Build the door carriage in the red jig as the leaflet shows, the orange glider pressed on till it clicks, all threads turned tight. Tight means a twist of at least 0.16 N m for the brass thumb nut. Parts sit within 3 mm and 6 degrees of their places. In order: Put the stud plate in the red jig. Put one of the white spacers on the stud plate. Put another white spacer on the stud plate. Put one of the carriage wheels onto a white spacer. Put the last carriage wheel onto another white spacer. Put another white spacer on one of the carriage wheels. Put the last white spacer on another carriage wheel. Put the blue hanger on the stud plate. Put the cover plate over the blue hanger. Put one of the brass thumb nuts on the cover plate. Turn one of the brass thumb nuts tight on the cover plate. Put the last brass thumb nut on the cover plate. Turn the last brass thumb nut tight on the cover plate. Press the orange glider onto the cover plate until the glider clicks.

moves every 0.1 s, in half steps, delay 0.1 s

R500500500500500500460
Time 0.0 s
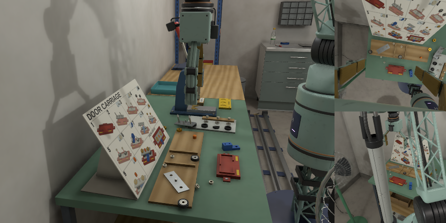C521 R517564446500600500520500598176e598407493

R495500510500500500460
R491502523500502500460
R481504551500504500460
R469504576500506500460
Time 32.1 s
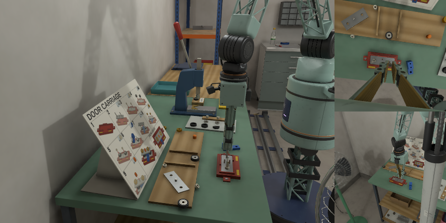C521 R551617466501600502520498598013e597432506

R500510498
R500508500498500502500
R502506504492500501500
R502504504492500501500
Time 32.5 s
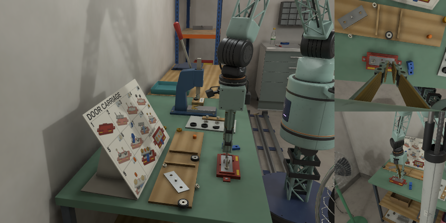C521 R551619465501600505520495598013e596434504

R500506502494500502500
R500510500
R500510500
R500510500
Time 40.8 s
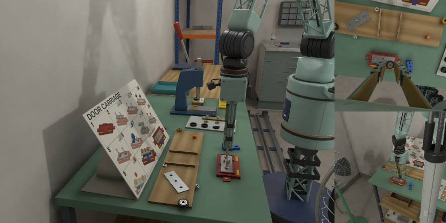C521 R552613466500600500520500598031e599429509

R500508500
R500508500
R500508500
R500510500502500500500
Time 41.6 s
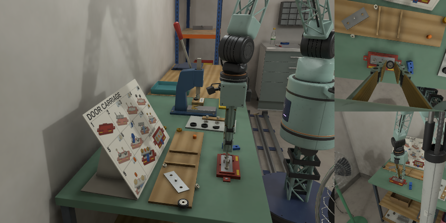C521 R551617465500600503520497598031e598432506

R500508498500500500500
R500506502496500500500
R500506504492500501500
R500506504
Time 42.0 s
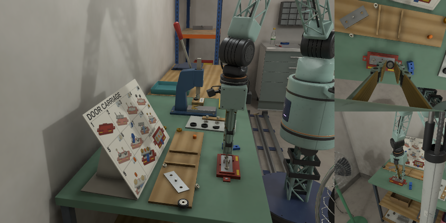C521 R551618465500600503519497598031e597434505

R502506500
R500510498
R500512500
R500512500
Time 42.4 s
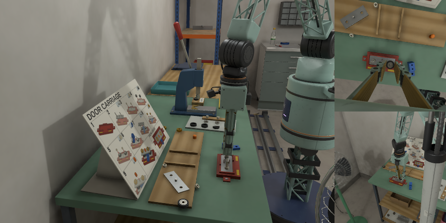C521 R552620466500600500519500598031e596434505

R500510500498500500500
R500510500
R500510500
R500510500
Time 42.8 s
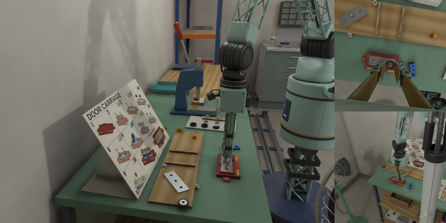C521 R552622466500600500519500598031e595435505

R500508500
R500506500
hold
hold
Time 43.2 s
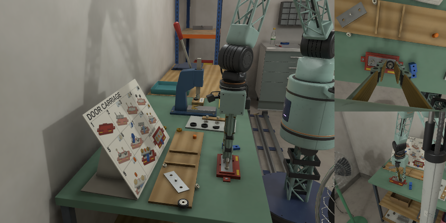C521 R552624466500600500519500598031e594436504

R500502500
R500500500500500500510
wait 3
R500496500
R500484500
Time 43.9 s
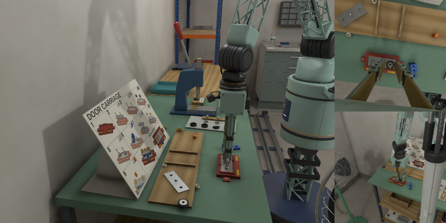C521 R552624466500600500519500598041e594436504

R500470500
R498454498
R494446494
R485450479
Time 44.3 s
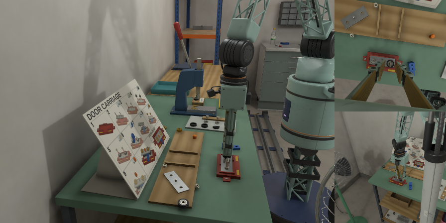C521 R551618465500600500519501598041e597432507

R474466462502500498507
R460488441
R447500427500500500500
R441510418
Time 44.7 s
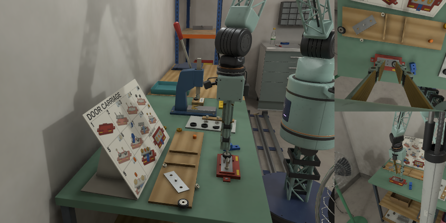C521 R546610458500600500519499598045e598432506

R439514416
R437516412
R437516414
R437514414
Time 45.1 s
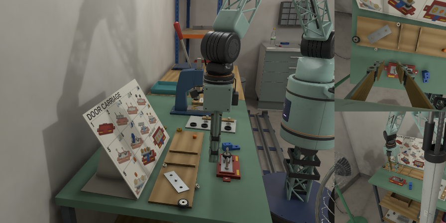C521 R534612441501600501519498598048e592444497

R439516414
R439516412
R439516412
R439516418
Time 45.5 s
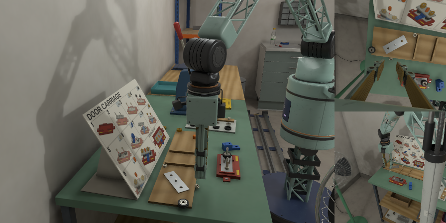C521 R521615423502600502519498598048e586460488

R445518424
R456524441
R471530458
R483530479
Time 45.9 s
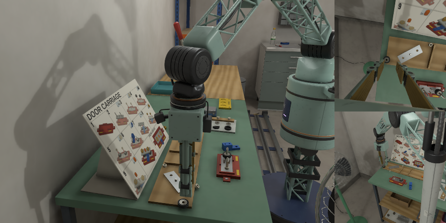C521 R510618407502600502519498598048e581478480

R495524492
hold
R500504500
hold
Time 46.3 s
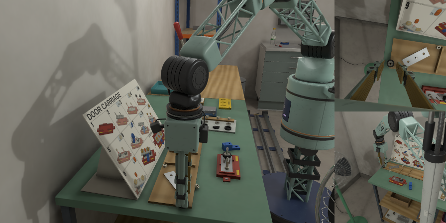C521 R507623404500600501519499598048e580483478

hold
hold
hold
R500510500
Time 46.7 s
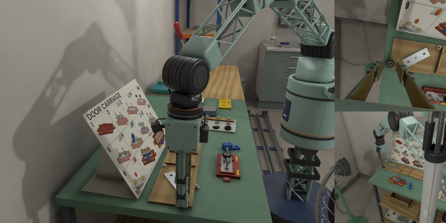C521 R507623404500600500519500598048e580482479

R500520500
R500524500
R500518500
R500508500
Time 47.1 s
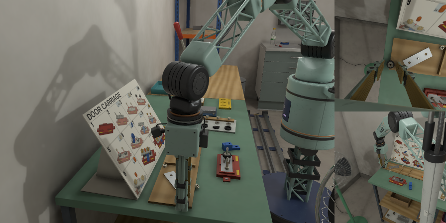C521 R507627405500600500519500598048e579484478

R500504500
hold
R500500500500500500474
hold
hold
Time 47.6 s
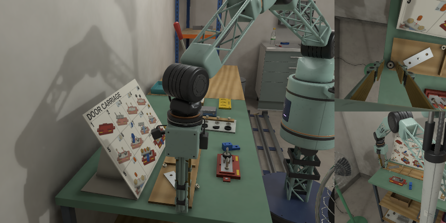C521 R508628405500600500519500598048e579484478

hold
hold
hold
R500498500
R500488500
